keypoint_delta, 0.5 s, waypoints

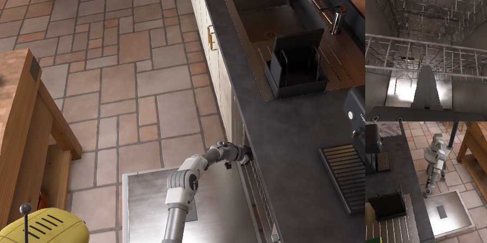R 215 1312 851, 80 57 17, -20 0 98, 0. Camera 1386, -9 76 64, 99 12 0

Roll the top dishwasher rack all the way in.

R483498497507499466492499538
